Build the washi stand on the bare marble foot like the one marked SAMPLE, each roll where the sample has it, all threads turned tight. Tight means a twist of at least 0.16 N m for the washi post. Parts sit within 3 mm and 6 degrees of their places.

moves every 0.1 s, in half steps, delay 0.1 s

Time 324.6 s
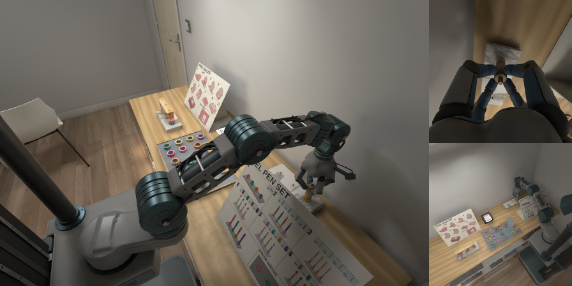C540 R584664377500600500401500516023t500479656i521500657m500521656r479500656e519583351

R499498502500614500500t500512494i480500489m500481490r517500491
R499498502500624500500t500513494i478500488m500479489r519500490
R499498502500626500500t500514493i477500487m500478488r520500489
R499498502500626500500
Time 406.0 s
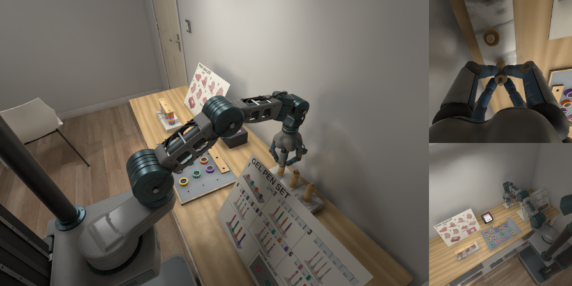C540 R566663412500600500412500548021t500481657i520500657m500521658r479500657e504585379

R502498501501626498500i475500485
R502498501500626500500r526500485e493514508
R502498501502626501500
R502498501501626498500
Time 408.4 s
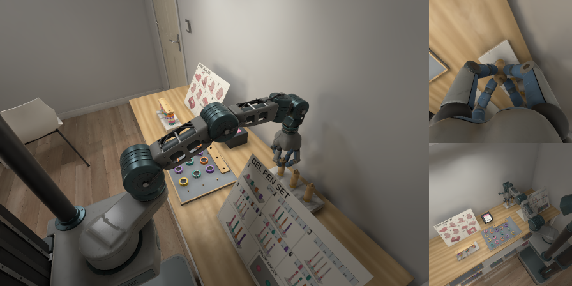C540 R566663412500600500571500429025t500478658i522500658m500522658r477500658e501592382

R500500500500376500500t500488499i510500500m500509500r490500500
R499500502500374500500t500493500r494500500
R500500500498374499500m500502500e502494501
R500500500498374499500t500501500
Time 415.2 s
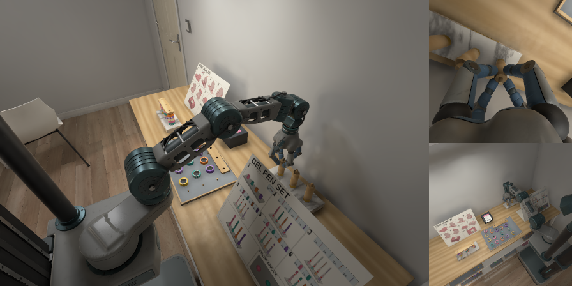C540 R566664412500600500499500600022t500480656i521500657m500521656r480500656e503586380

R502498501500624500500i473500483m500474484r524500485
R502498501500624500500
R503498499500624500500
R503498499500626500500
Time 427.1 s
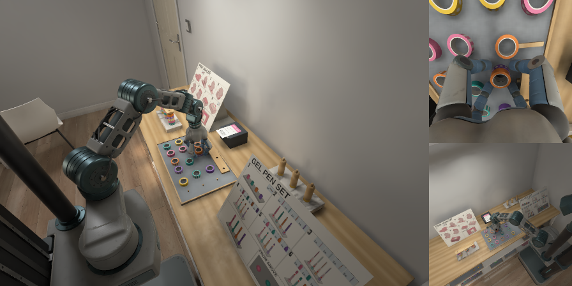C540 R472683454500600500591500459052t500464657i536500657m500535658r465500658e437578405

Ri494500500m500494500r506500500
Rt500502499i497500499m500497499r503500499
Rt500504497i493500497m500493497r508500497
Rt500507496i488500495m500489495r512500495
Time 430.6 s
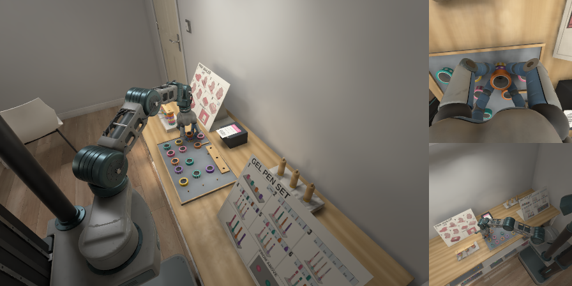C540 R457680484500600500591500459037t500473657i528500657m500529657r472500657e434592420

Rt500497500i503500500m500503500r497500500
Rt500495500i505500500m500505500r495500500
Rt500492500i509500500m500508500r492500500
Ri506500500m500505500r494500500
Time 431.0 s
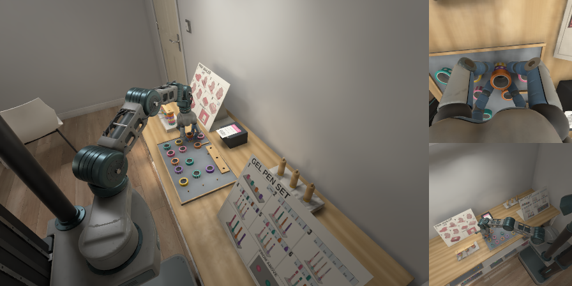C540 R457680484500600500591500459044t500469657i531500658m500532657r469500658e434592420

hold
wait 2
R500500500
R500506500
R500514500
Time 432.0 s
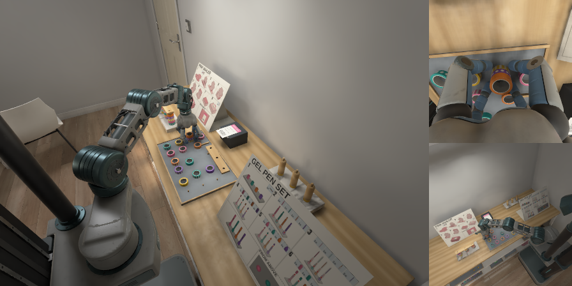C540 R457684484500600500591500459049t500466657i534500658m500534657r466500658e434593420

Rt500504500i495500500m500495500r505500500
Rt500508501m500497501
Rt500503501i497500501m500498501r503500501
Rt500504500i501500500m500496500r499500500
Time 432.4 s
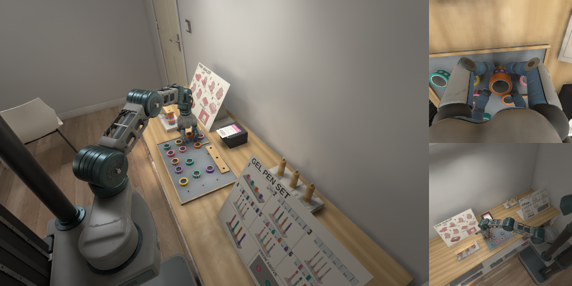C540 R457684484500600500592500460039t500471658i529500658m500530657r471500658e434593420

Rt500501499i496500498m500497499r504500498
R500500500t500505497i491500496m500493497r509500496
Rt500506497i488500495m500490496r512500495
R500494500i489500496r511500496
R500488500
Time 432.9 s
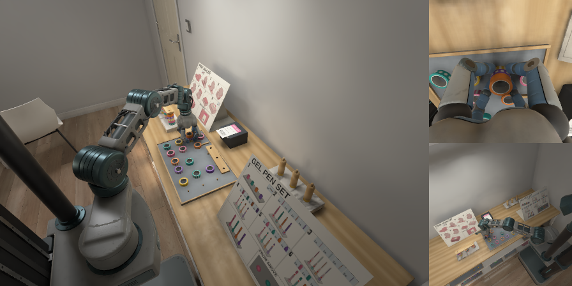C540 R457684484500600500592500460036t500473657i528500657m500528657r473500657e434593420

R499472497
R495452493
R487442479e477460475
R474450460500496500500
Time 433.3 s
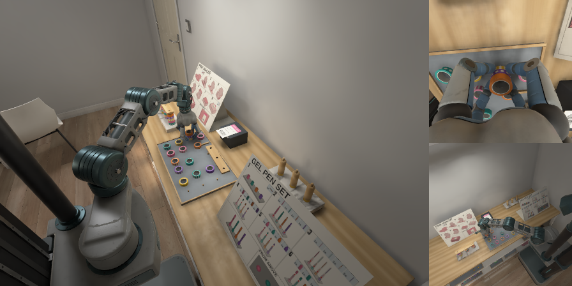C540 R457678483500600500592500460036t500473656i527500657m500528657r473500657e433590419

R461468439500494500500
R451486424500492500500
R446496414497492501500
R443498410497492501500
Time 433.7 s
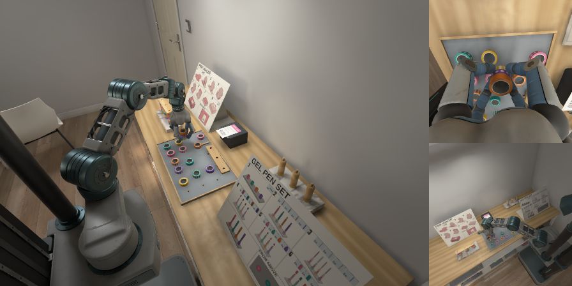C540 R450671472500600501593500463036t500473656i527500657m500528657r473500657e425578410

R449498416498492499500e463442449
R457500430500494500500e475448458
R469500450e483464469
R483500469497498501500
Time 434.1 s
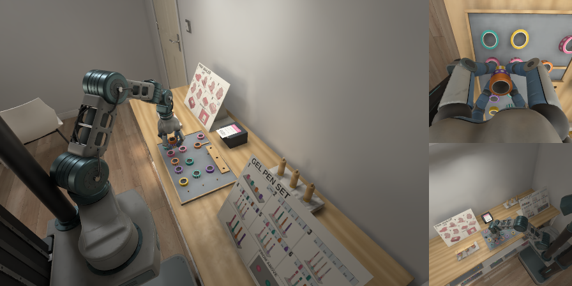C540 R439671455500600501595500468036t500473656i527500657m500528657r473500657e417566399

R492500486
hold
hold
hold
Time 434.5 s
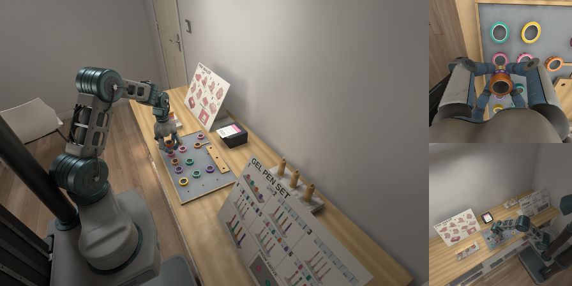C540 R437671451500600500595500469036t500473656i527500657m500528657r473500657e415564396

hold
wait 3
R498502503
R494508510
R491514516
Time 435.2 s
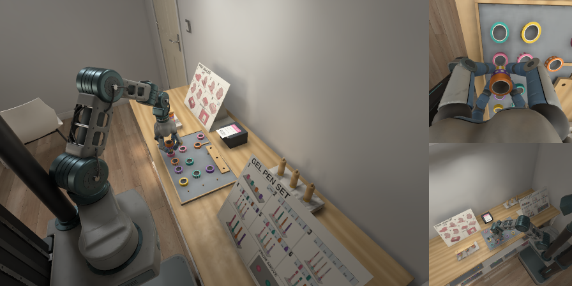C540 R437671451500600500595500469036t500473656i527500657m500528657r473500657e415564397

R490520517
R493528512
R497534505
R500528500
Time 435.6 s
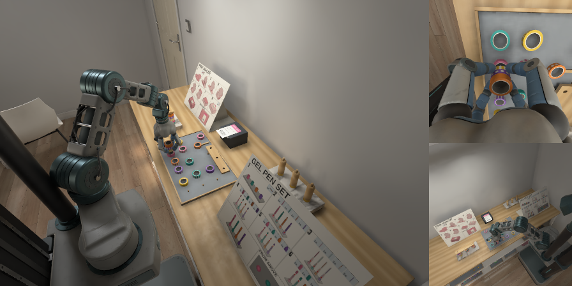C540 R435675454500600499595500469036t500473656i527500657m500528657r473500657e415567400

R501518498t500504499i492499498m500493498r507499498
R501508498t500501499i497500499m500498499r502500499
Rt500499500i501500500m500501500r499500500
R500500500t500497500i503500500m500503500r497500500
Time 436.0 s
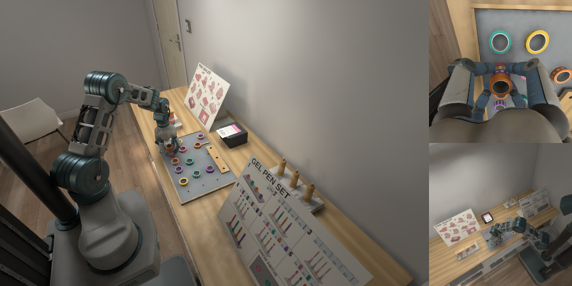C540 R435680454500600500595500469036t500472657i528500657m500528657r472500657e416569402

Rt500495500i505500500m500505500r495500500
Rt500493500i508500500m500507500r492500500
Ri506500500r494500500
Rt500497501
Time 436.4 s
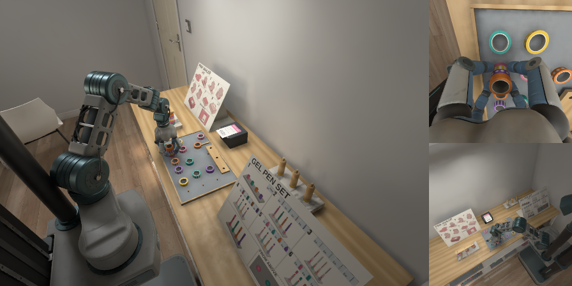C540 R435680454500600500595500469046t500467657i533500657m500533657r467500657e416569402

Rt500499501
hold
R500502500
R500508500
R500514500
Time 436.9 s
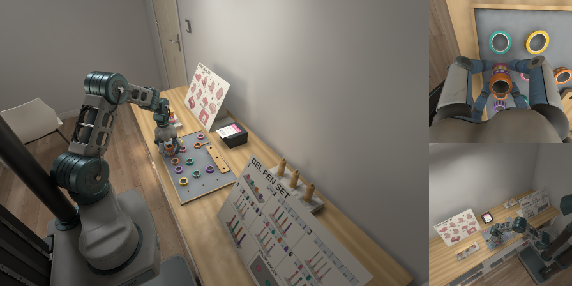C540 R435680454500600500595500469053t500464658i536500657m500536657r464500657e416569402

R500516500
R500516500t500506500i495500500m500495500r505500500
R500510500t500502500i499500500m500499500r501500500
Rt500505498i493500498m500493498r506500498
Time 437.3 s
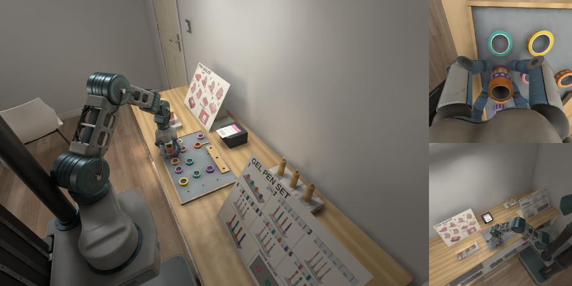C540 R435684454500600500595500469049t500467658i534500657m500535657r466500657e417571403

Rt500506500i496500500m500496500r504500500
Rt500504500
Rt500503501i498500501m500498501
Rt500499500i496500501m500496501r503500501
Ri496500500r504500500
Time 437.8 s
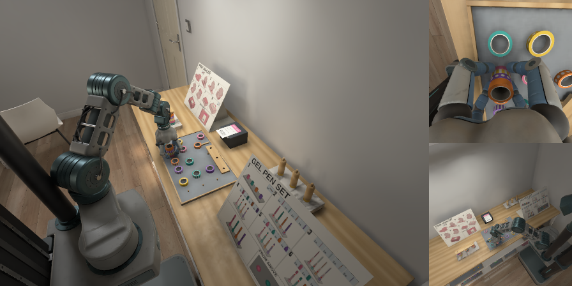C540 R435684454500600500595500469040t500472657i530500657m500530657r470500657e417571403

Ri501500500m500501500r504500500
Rt500504499i496500498m500496498r503500499
R500494500t500508498i491500496m500491496r507500497
R500486500t500506498i492500497m500492497r506500497
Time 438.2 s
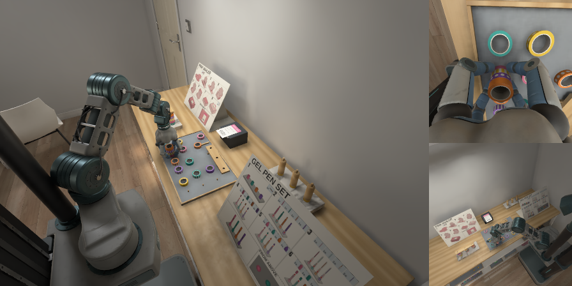C540 R435684454500600500595500469039t500471657i529500658m500529658r472500658e417571403

R498468503
R493446512500498500500
R486442529500496500500
R476454546500492500500i492500497m500492497r506500497
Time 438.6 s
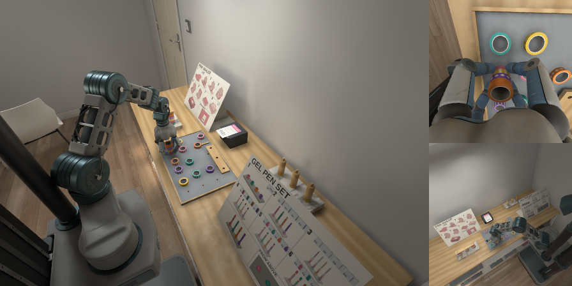C540 R435679455500600500595500469036t500473657i528500657m500528657r473500657e416568401

R475476548500492500500t500505498r507500497
R482490536t500506498i491500496m500490496r508500497
R492498518i490500496
R496500507
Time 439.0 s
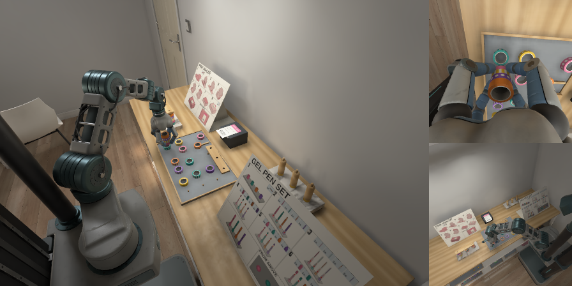C540 R430671464500600500597500474036t500473657i528500657m500528657r473500656e414569404

R499500502
hold
hold
hold
hold
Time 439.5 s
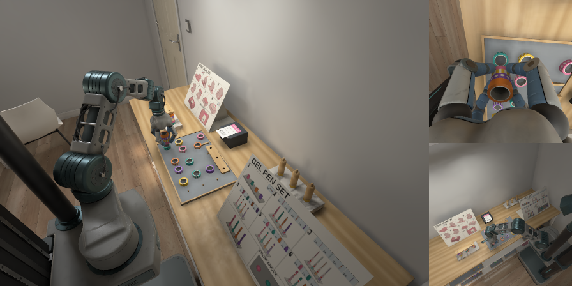C540 R429671465500600500597500474036t500473657i528500657m500528657r473500656e414569405

hold
R497502505500498500500
R494508510
R491514516
R490520517
R493528512
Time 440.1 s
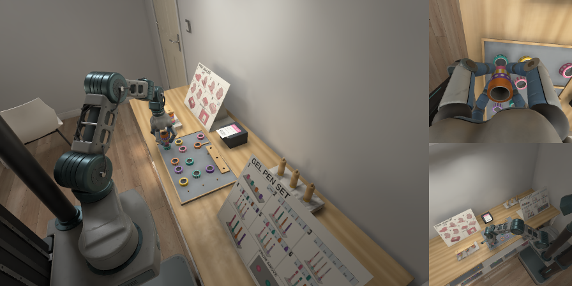C540 R428673467500600500597500475036t500473657i528500657m500528657r473500656e414571406

R497534505
R499530502
R500518500t500505498i493500497m499493497r506500498
R498508499t500502499i498500499m500498499r502500499
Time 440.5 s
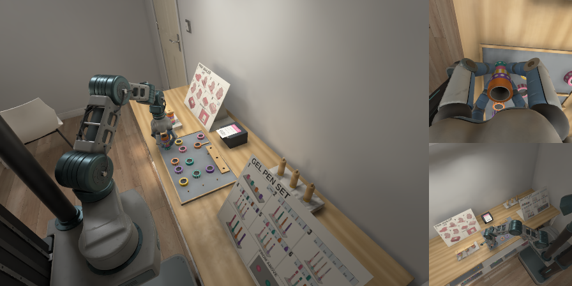C540 R427679469500600500597500475036t500473657i528500657m500528657r473500656e414575409

R500502500t500499500i501500500m500501500r499500500
R500500500t500497500i503500500m500503500r497500500
Rt500495500i505500500m500505500r495500500
Rt500491500i507500500m500507500r492500500
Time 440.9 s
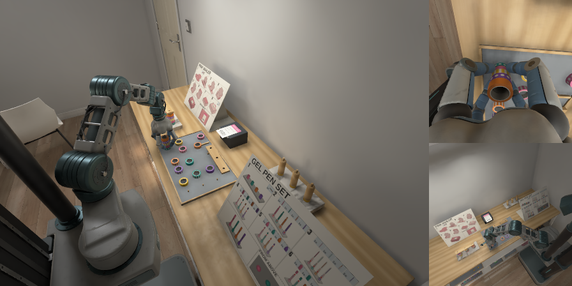C540 R427680469500600500597500475038t500472657i529500657m500529657r472500657e414575410

Rt500494500r494500500
hold
Rr499500500
hold
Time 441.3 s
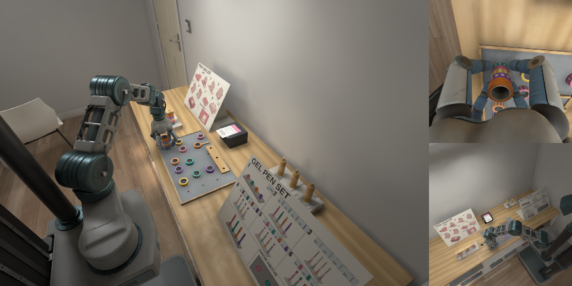C540 R427680469500600500597500475053t500464657i536500657m500537657r464500657e414575410

R500502500
R500508500
R500514500e496512500
R501516498
R499516497t500505500i495500500m500495500r504500500
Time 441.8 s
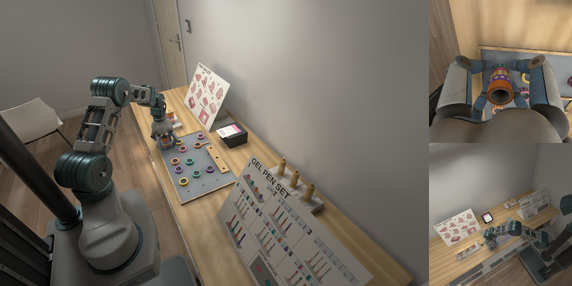C540 R427682469500600500597500475053t500464657i537500657m500537657r464500657e414576410

R500510500t500501500i499500500m500499500r500500501
Rt500503499i494500498m500494498r505500499
Rt500504500i496500500m500496500r508500500
Rt500503501i495500501r504500501
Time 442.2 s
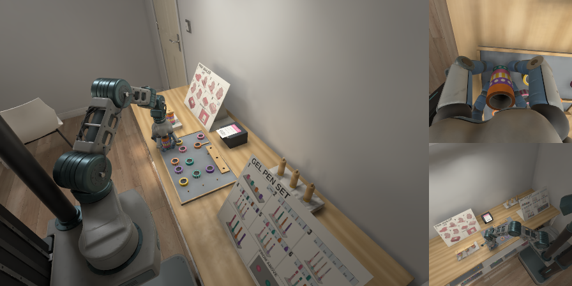C540 R427684469500600500597500475047t500467657i533500656m500533656r467500657e414578411

Rt500503501i498500501m500498501r503500501
Rt500504501i497500501m500497501r504500501
Rt500505500i495500500m500496500r504500500
Rt500501500i499500500m500495500r501500500
Rt500503498i496500498m500496498r505500497
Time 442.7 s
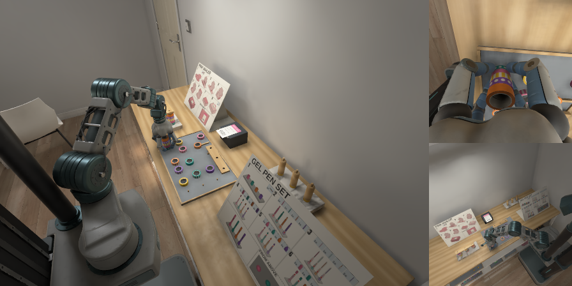C540 R427684469500600500597500475038t500472658i529500658m500529658r472500658e414578411

R501498498t500506497i491500496m500492497r510500496
R501492498t500508497i488500495m500490496r512500495
R500472500m500490496
R500448500
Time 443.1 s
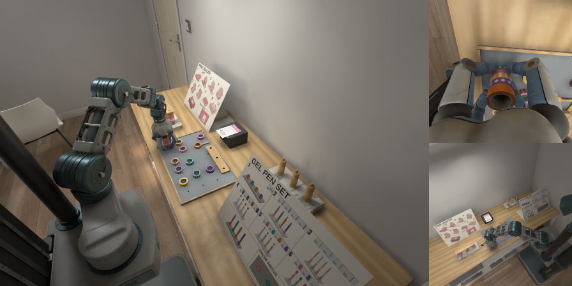C540 R427683468500600500597500475036t500473657i529500657m500528657r473500657e414577410

R505426499
R512414495
R528408488
R549408479
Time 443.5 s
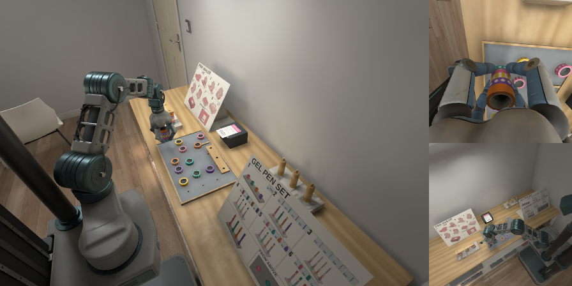C540 R428669468500600500597500475036t500473657i528500657m500528657r473500657e413571406

R574410471500502500500
R589416466
R598434462
R599458460497502501500
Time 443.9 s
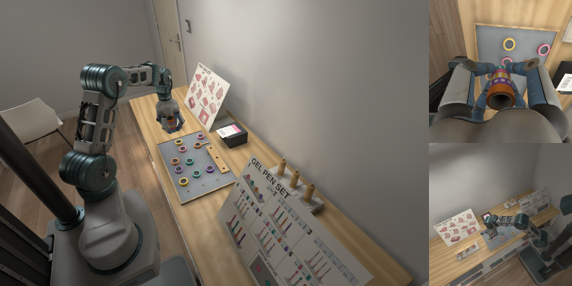C540 R442651463500600501597500474036t500473657i528500657m500528657r473500657e418562398

R600480458e543496485
R601492461e543502490
R599498460
R599500460500502500500
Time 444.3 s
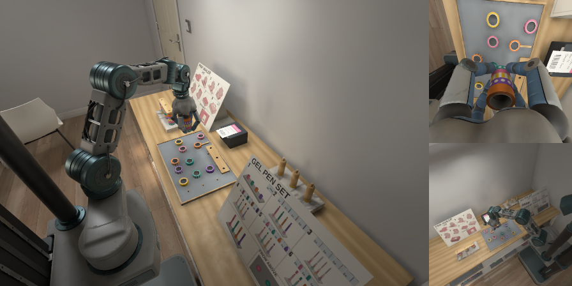C540 R465645453500600500596500473036t500473657i528500657m500528657r473500657e428560394

R600502458
R599500460
R599500460501502498500
R599500460
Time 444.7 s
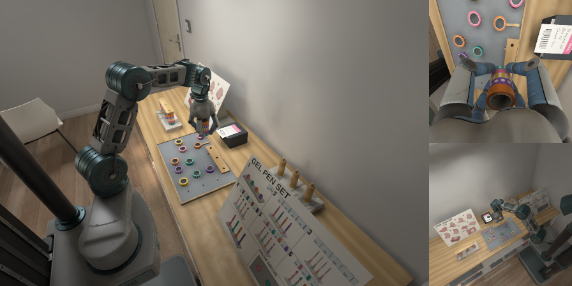C540 R485645445499600500596501472036t500473657i528500657m500528657r473500657e439561392

R599500460
R601500461
R599500460498502499500
R597500459
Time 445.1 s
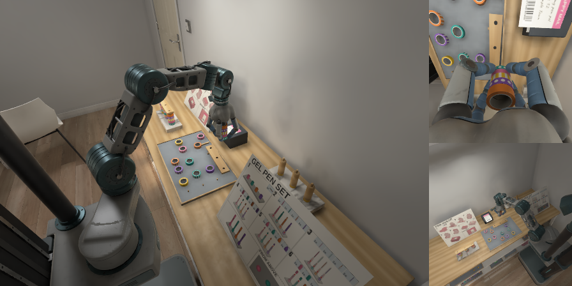C540 R506645437500600500596500471036t500473657i528500657m500528657r473500657e451563391

R599500460e566526494
R599500460
R599500460500502500500
R599500460
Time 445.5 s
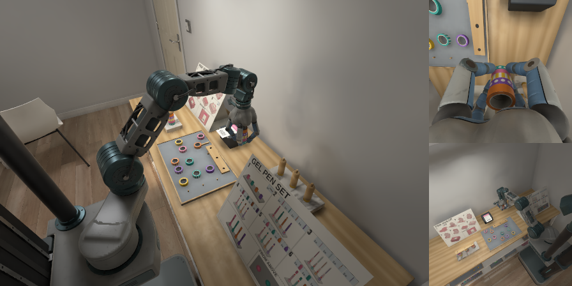C540 R526645429500600500596500471036t500473657i528500657m500528657r473500657e465567389

R600500458501502498500
R599500460501502498500
R598500462
R597504459
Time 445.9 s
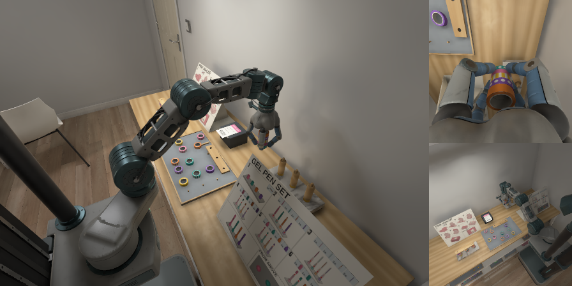C540 R547645420500600500595500469036t500473657i528500657m500528657r473500657e482574386

R588514463
R575526469500502500500
R553530480
R530524487
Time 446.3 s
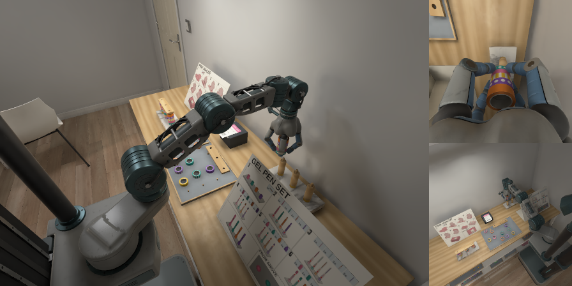C540 R563648414500600500595500469036t500473657i528500657m500528657r473500657e498583382

R512512495
hold
hold
R500500500
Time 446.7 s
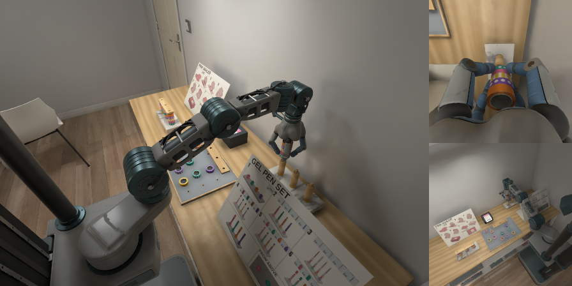C540 R567651412500600500595500468036t500473657i528500657m500528657r473500657e502587381

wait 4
R498500499
R498504496
R496508495
R495510497
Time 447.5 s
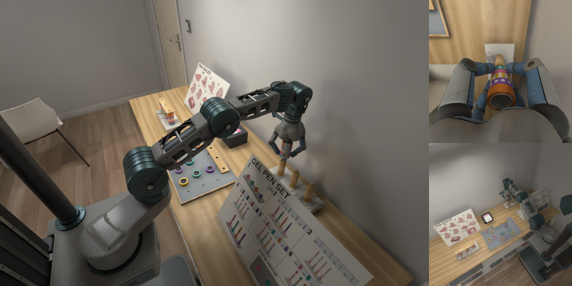C540 R567652412500600500595500468036t500473657i528500657m500528657r473500657e501586381

R497516498e495506504
R498524499e497512505
R500528500
R500528500
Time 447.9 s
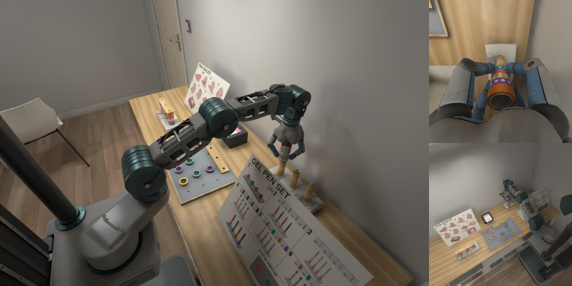C540 R566655411500600500595500468036t500473657i528500657m500528657r473500657e500587381

R500526500
R500524500
R500524500
R501530498
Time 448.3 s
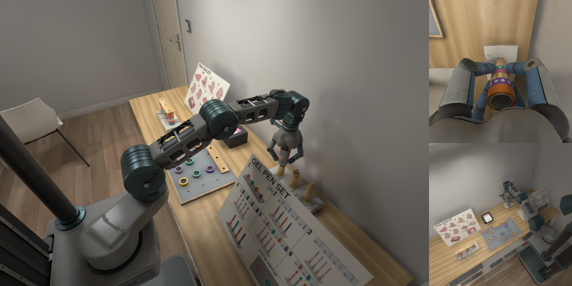C540 R566661412500600500595500468036t500473657i528500657m500528657r473500657e501589382

R500538500
R500544500
R500544500
R498544499
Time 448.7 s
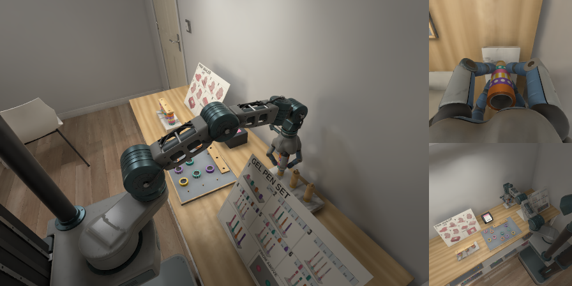C540 R566668412500600500595500468036t500473657i528500657m500528657r473500657e501591382

R500542500
R500536500t500506498i490500496m500489495r510500496
R500522500
R500510500
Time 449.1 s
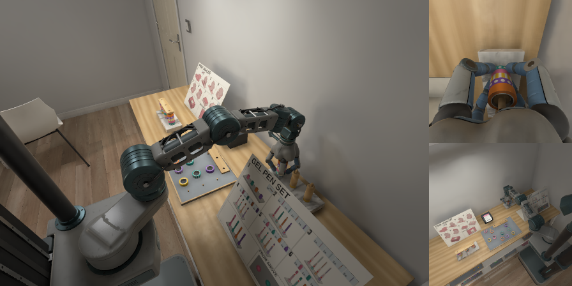C540 R566677411500600500595500468036t500473657i528500657m500528657r473500657e502595383

hold
hold
hold
Rt500505498i492500497m500492497r508500497
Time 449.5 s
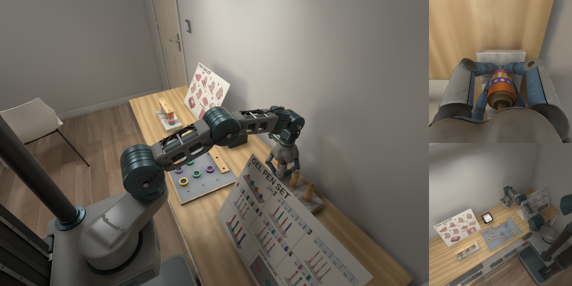C540 R566679411500600500595500468036t500473657i528500657m500528657r473500657e502595383

Rt500502499i497500499m500497499r503500499
Rt500499500i501500500m500501500r499500500
R500498500t500497500i503500500m500503500r497500500
R500492500t500495500i505500500m500505500r495500500
R500480500t500490500i509500500m500509500r490500500
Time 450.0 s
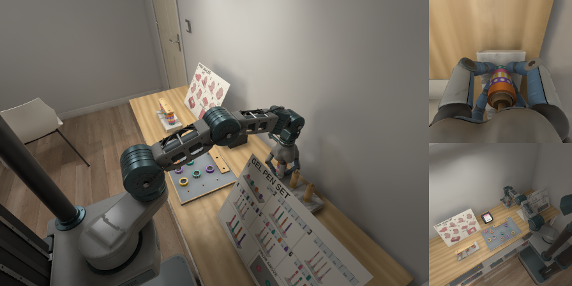C540 R566678411500600500595500468040t500471657i530500657m500530657r471500658e502595383

R500456500t500493500i506500500m500507500r492500500e492484498
R500432500m500504500e492476498
R498414499e493468496
R497408498e494464494
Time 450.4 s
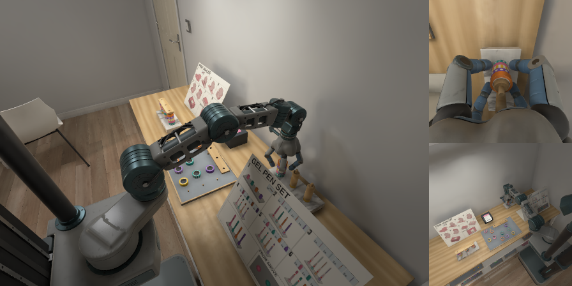C540 R566670412500600500595500468055t500463657i537500657m500537657r463500658e501592382

R484418496e482460495
R467436493e464456498
R439462490
R415482488t500501500i499500500r502500500
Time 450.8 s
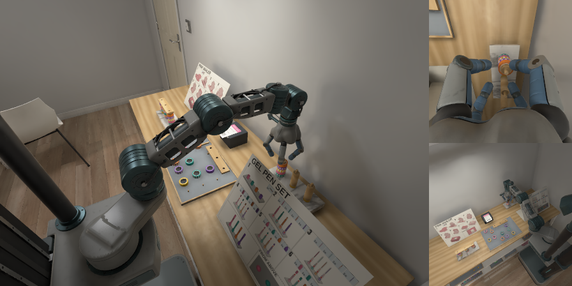C540 R561652411500600500595500468055t500463657i537500657m500537657r462500658e497583381

R398494490500502500500i499500500r501500500
R391498493i500500501
R388500498499502502500i501500500
R387500504499502502500i499500500r501500500
